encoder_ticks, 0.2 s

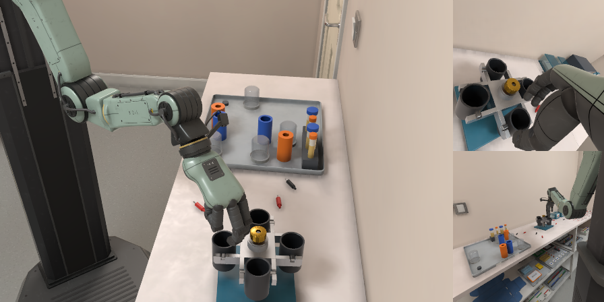R joints -17 20 93 -9 -77 13, 689 170 157, 2 -1 -100, 100 5 2, 61, tips 19 16 148, 31 96 150, 8 96 150, -13 49 79. Torso joints 816. Base. Camera 1317 -233 883, -68 44 -58, 54 84 0
1854,2279,3111,1940,1174,2192,61,19,16,148,31,96,150,8,96,150,-13,49,79,816,0,0,2048

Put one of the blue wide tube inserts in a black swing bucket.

1831,2263,3189,1949,1111,2165,61,19,16,148,31,96,150,8,96,150,-13,49,79,816,0,0,2048
